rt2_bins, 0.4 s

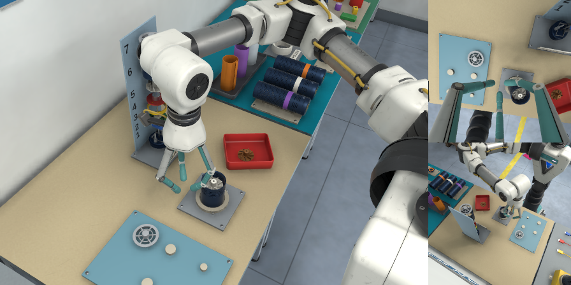R 447 2 128, -1 0 -100, -18 -98 0, 25, tips 0 -19 199, 16 9 199, -16 9 200. Camera 121 382 785, 39 -57 -72, -79 -61 6

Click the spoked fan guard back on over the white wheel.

0 145 183 98 128 128 129 218 128 128 128 128 128 128 128 128 128
